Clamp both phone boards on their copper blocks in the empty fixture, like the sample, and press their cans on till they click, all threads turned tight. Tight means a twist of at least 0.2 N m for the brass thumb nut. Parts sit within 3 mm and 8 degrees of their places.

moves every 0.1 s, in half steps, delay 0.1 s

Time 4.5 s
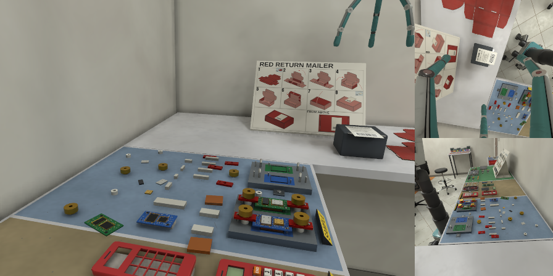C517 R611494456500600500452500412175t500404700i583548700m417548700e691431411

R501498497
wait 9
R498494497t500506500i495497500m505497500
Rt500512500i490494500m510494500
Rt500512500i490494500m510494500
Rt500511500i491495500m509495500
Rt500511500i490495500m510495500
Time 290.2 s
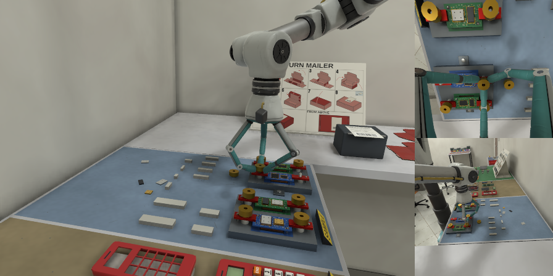C517 R529573402500600500436500577019t500484667i514507666m486508666e593470455

R502500500500646498500
R502500500500646498500
R502500500500646500500
R502498498500644500500
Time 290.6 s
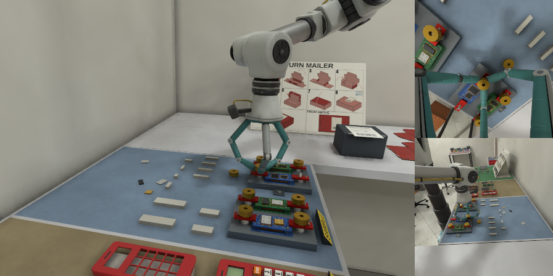C517 R529573402500600500514500599019t500484667i514507666m486508666e594471455

R502498498502644500500
R502498498500644500500e506498501
R502500498500646500500
R502500498500646500500
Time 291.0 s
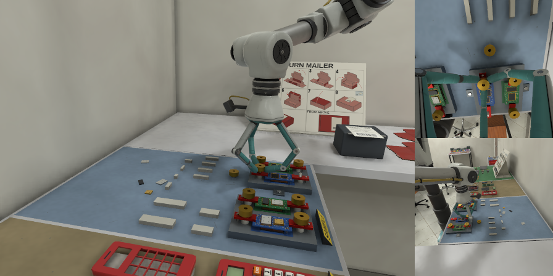C517 R529573402500600500588500548019t500484666i514507666m486508666e595472454

R502500498500646498500
R502500498500646498500
R502498498500646500500
R502498498500646500500
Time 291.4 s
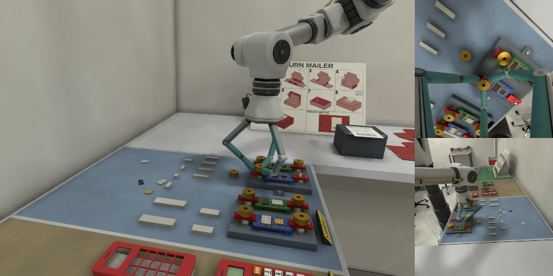C517 R529574402500600500597500477019t500484666i514507666m486508666e596473454

R502498498500644500500i493499497m506495496
R502500498500644498500
R502500498500644498500
R501500496500646498500e504502499
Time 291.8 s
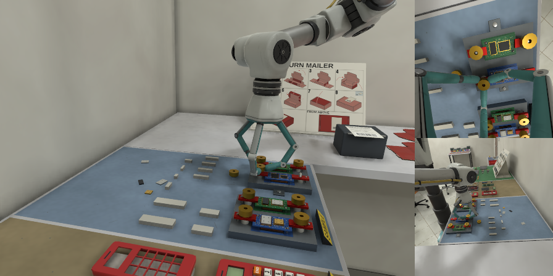C517 R529574402500600500540500408019t500484666i513508666m486508666e597476453

R501498496502644500500
R499498496502632500500
R499498496500614500500
R500498498500578500500
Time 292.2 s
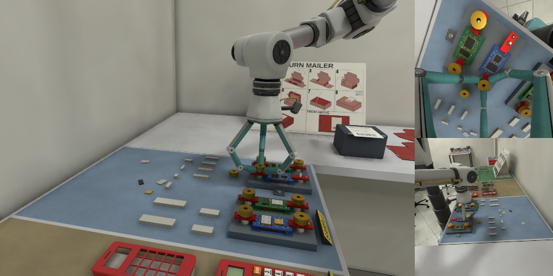C517 R529574402500600500463500407019t500484666i513508666m486508666e597477453

hold
hold
hold
hold
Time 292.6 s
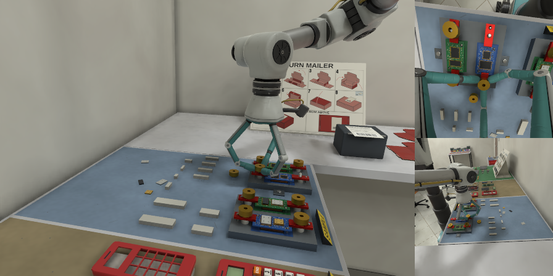C517 R529574402500600500440500420019t500484666i513508666m486508666e598477453

hold
R500500498500494500500t500502499i497498498m504498498
R500498498500482500500t500500501i499500500m501500500
R502496498502444500500t500499500i501500500m499500500
R502494498503404497500t500498500i501501500m498501500
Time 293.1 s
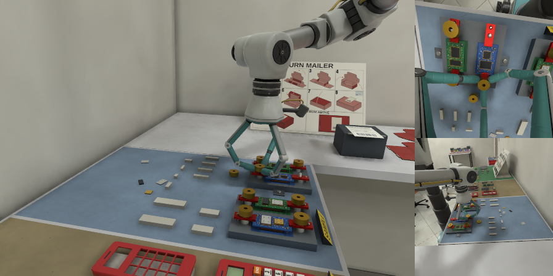C517 R529574402500600500443500418020t500484667i514508666m486508666e598477453

R502492498505374497500t500498499i502501500m498501500
R502492498505362495500t500498500i502501500m498502500
R502492498505358495500t500498500
R502496498503358495500i502501500
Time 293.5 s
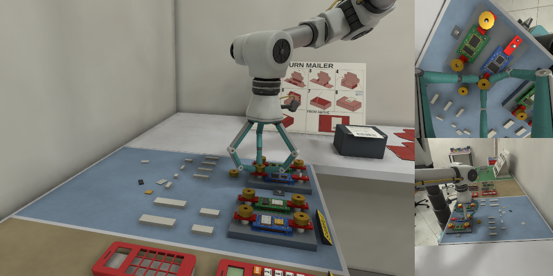C517 R529573402501600503500503400025t500481666i516510667m483509666e596477453

R502496498501356496500
R502498498499356494500t500499501i501501501m499501501
R502498498499356494500i501500501
R502498498499356494500
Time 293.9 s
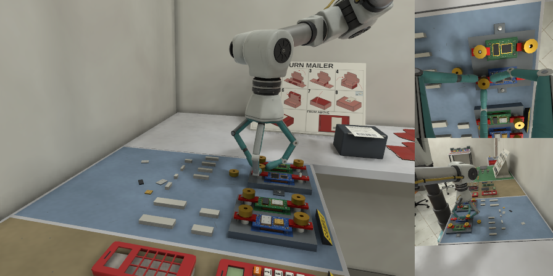C517 R529572402501600504580502440029t500479667i518511667m482510667e594476453

R502498498499356494500
R502498498499358494500
R502498498499358494500e495480507
R502498498499358494500
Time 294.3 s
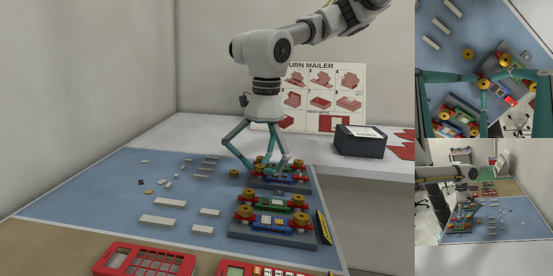C517 R529573402501600504600499507030t500479668i519511667m481511667e593475454

R500498498499356494500
R502498498497356495500
R502498498497356495500
R502496498497356495500
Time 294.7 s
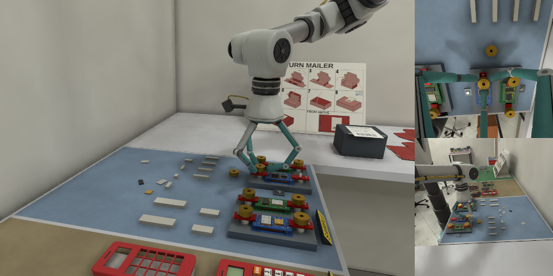C517 R529573402501600504563496578030t500479668i519511667m481511667e592473454

R502498498499356496500
R502498498499356496500
R500498498499356496500
R502498498499356494500
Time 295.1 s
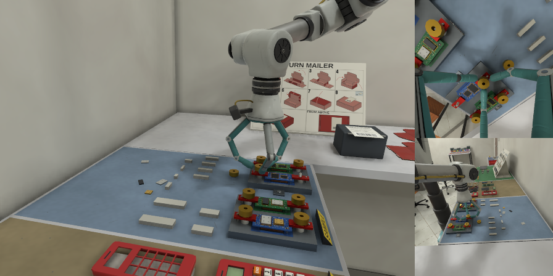C517 R529573402501600504486496599030t500479668i519511667m481511667e592471455

R502496498499358494500
R502496498499358494500
R502498498499358494500
R501498496499360494500t500503500i498499500m502499500
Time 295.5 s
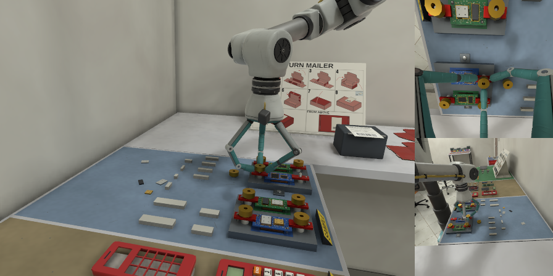C517 R529573402501600504413499549030t500479668i519511667m481511667e591470455

R501498496499384496500t500505500i496498500m504498500e497486503
R501498496499418496500t500505500i496498500
R502498498500472500500t500501499i499499499m501499499
R502498498500522500500t500503498i497498498m503498498
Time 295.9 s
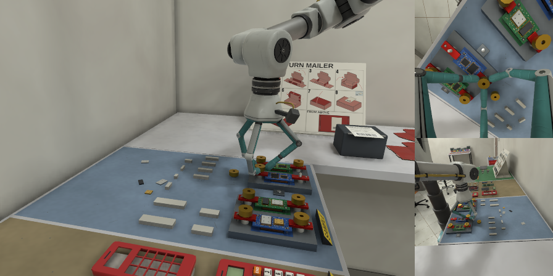C517 R529573402501600504401502489022t500483668i515509668m485509667e590469455

R502498500501572504500t500505496i494496496m506497496
R502498498501608504500t500505497
R502496498501628506500t500504498i495498498m504497498
R502496498501634506500m503496499
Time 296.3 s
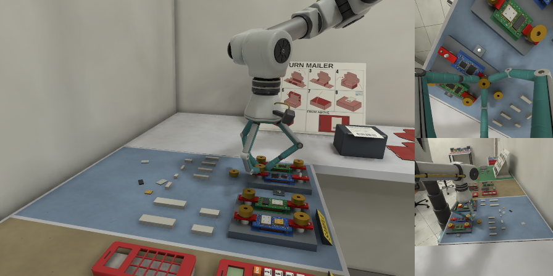C517 R529573402501600504402500519020t500484666i515508666m487509666e590469455

R500496498501636506500t500504499
R502496498501638504500i494497498m504496498
R502496498501638504500t500505498i493497497m505495497
R502498498503638503500t500506497
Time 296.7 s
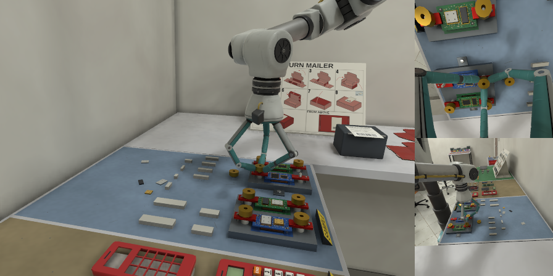C517 R529573402501600504443497582020t500484667i514508667m486509667e591470455

R502498498503636505500
R502498498503636505500
R502498498501638506500
R502498498501638506500e508500500
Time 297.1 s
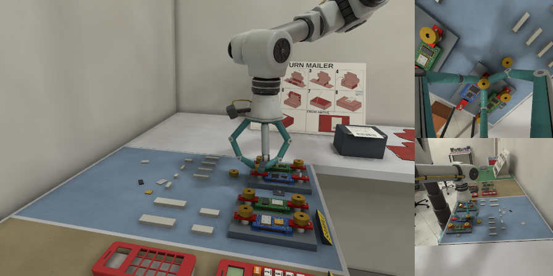C517 R529573402501600504518496598019t500484667i514508667m486508667e592472454

R502498498501638506500
R502498498503638505500
R502498498503638505500
R502498498501636506500
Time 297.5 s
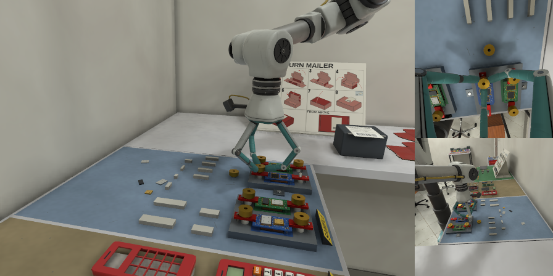C517 R529573402501600504587497548019t500484667i514508667m486508666e593474454

R502498498501636506500
R502498498501636506500
R502498498503638505500
R502498498503638505500e506500501
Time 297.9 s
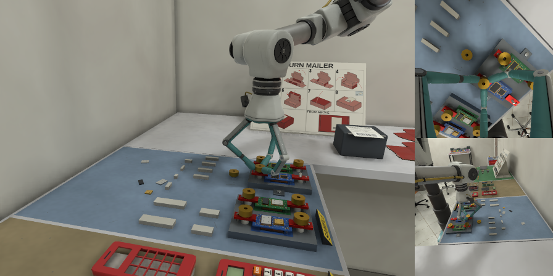C517 R529573402501600504596500473020t500484667i514508667m486508666e594475453

R502498498501638506500
R502498498501638506500
R502498500501638504500
R502498498501638504500
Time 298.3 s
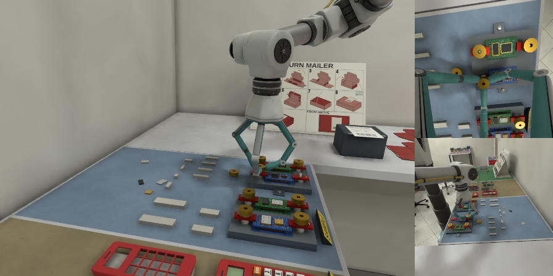C517 R529573402501600504557503418020t500484667i514508667m486508666e595476453

R502498498503636503500
R502498498503636505500
R502498498503626505500
R502498498501612504500
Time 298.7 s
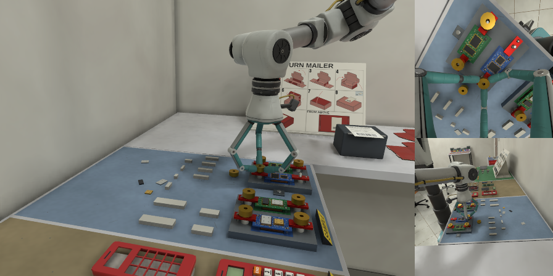C517 R529573402501600504483505402020t500484667i514509667m486508666e596478452

R502498498500576502500t500505498i494495497m506494497
Rt500503499i497497498m503496498
hold
R502498500500504502500
